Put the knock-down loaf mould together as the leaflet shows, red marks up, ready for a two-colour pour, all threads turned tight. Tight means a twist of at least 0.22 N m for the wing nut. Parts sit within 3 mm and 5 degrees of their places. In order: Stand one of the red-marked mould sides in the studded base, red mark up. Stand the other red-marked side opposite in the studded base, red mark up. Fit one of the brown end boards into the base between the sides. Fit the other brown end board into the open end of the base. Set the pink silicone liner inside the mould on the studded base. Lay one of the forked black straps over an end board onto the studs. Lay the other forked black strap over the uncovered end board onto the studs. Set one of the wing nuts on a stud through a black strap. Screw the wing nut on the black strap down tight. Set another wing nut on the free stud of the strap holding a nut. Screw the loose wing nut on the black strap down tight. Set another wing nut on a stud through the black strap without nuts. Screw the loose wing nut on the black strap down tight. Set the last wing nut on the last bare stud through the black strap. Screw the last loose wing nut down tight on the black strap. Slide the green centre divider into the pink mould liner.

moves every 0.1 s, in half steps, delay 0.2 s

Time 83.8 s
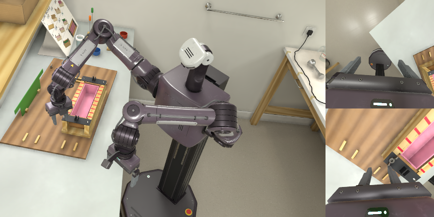C544 R421788505500600500578500562046e463690562 L502740408500600500425500567110e579668423

R483498549
R489490540
R496476515
R519476503
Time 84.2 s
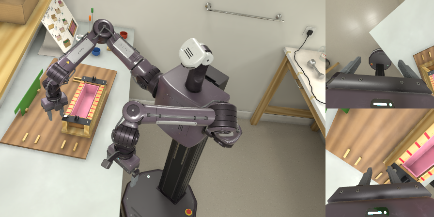C544 R417788512500600500579500562045e464691565 L502740408500600500425500567110e579668424

R551486506
R559506513
R545524513
R527530507
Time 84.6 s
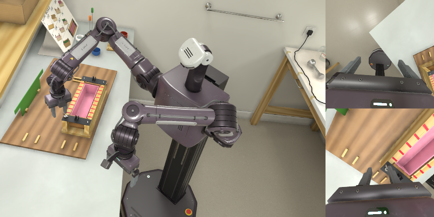C544 R422785514500600500578500562045e466691569 L502740407500600500425500567110e579668423

R512522503
R504510500
hold
hold
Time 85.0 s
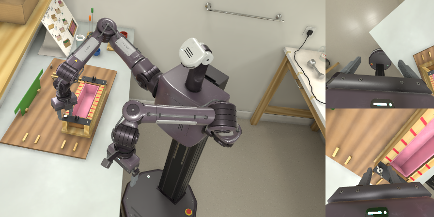C544 R427790515500600500578500562045e467695573 L502740408500600500425500567110e579668424

hold
hold
hold
R503498501500500500460
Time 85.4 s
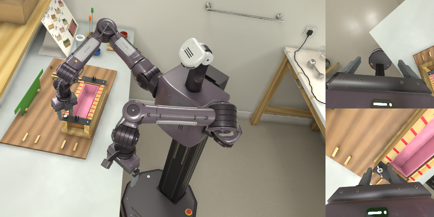C544 R427790515500600500578500562045e466695573 L502740408500600500425500567110e579668423

R503498501500500500460
R503498501500500500460
hold
R503498501501500502460
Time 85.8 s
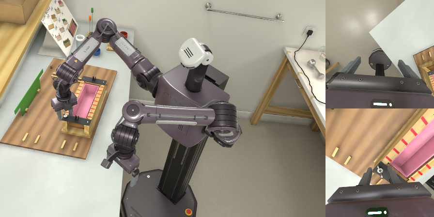C544 R427790515500600500578500562042e466695573 L502740408500600500425500567110e579668423

R503498501501500502473
hold
hold
R502496499498510501500
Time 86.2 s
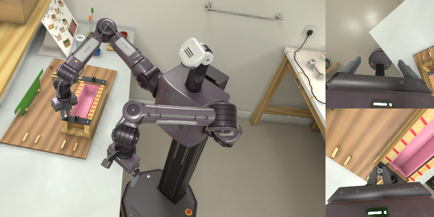C544 R427790515500600501578500562015e466695573 L502740408500600500425500567110e579668423

R502496499498544501500
R502498499500576500500e498498495
R502498499500590500500e499492492
R502498499500590500500
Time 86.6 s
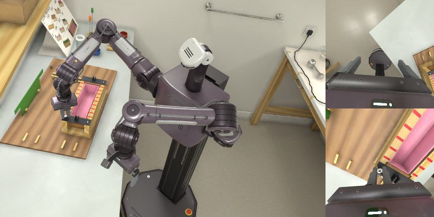C544 R427790515500600500590500543014e466696574 L502740408500600500425500567110e579668423

R502498499500576500500e497502497
R502498499498560501500e500488491
R502498499499542503500
R502498499501526502500
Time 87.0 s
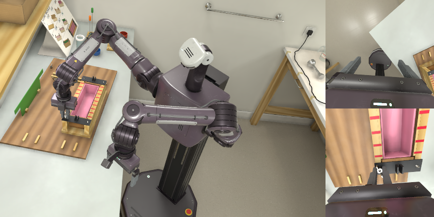C544 R427790515501600500599499483014e466696573 L502740408500600500425500567110e579668423

R502498499500520500500
R502498499500520500500
R502498499498520501500
R502498499498520501500
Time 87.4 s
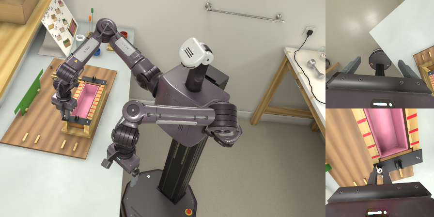C544 R427790515500600501593500463014e466695573 L502740408500600500425500567110e579668423

R502498499500520500500
R502498499500520500500
R502498499500520500500
R502498499498520501500e500496496
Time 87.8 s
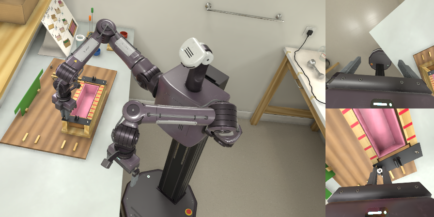C544 R427790515501600501587500450014e466696574 L502740408500600500425500567110e579668423

R502498499498520501500e503488492
R502498499500522500500
R502498499500522500500e499492494
R503498501500498500500e498500496
